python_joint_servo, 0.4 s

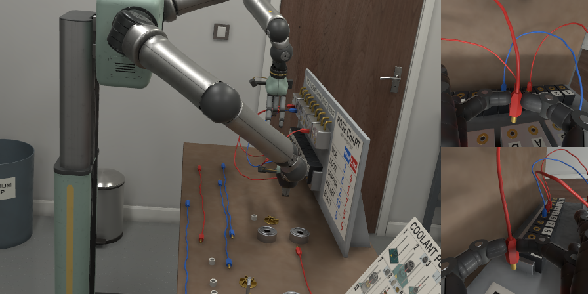R joints 68 45 -107 78 -13 37 47, 575 -105 110, 8 87 -49, 0 49 87, 7, tips 0 -17 129, 23 79 145, 0 8 129, -23 78 145. L joints 113 14 -123 95 -73 16 75, 546 135 255, 2 22 -98, 1 98 22, 8, tips 0 15 127, 23 -87 141, 0 -10 130, -23 -78 145. Torso joints 887. Base. Camera 235 -1805 818, 7 94 -34, 100 -4 9
right.servo_j([1.190, 0.785, -1.864, 1.361, -0.221, 0.654, 0.820])
right.gripper.move(0.007)
right.move_thumb(0.000, -0.017, 0.129)
right.move_index(0.023, 0.079, 0.145)
right.move_middle(0.000, 0.008, 0.129)
right.move_ring(-0.023, 0.078, 0.145)
left.servo_j([1.976, 0.242, -2.150, 1.650, -1.282, 0.285, 1.306])
left.gripper.move(0.008)
left.move_thumb(0.000, 0.015, 0.127)
left.move_index(0.023, -0.087, 0.141)
left.move_middle(0.000, -0.010, 0.130)
left.move_ring(-0.023, -0.078, 0.145)
torso.move(0.887)
base.move(0.000, 0.000, 0.000)

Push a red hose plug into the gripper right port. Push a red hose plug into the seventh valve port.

right.servo_j([1.145, 0.590, -1.819, 1.163, -0.221, 0.663, 0.839])
right.gripper.move(0.000)
right.move_thumb(0.000, 0.001, 0.117)
right.move_middle(0.000, -0.017, 0.111)
left.servo_j([1.890, 0.150, -2.226, 1.412, -1.261, 0.290, 1.152])
left.gripper.move(0.000)
left.move_thumb(0.000, -0.001, 0.115)
left.move_index(0.023, -0.089, 0.140)
left.move_middle(0.000, 0.012, 0.116)
